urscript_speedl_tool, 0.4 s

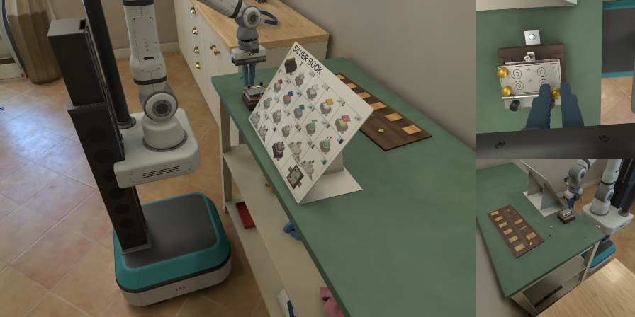R 37 564 1101, 4 99 -11, -95 0 -32, 11. Base. Camera 1506, 0 64 77, 100 1 0

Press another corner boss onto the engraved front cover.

speedl(in_tool([0.000, 0.000, 0.004, 0.00, 0.00, 0.00]), a=5)
rq_move(255)
set_base([0.000, 0.000, 0.000])
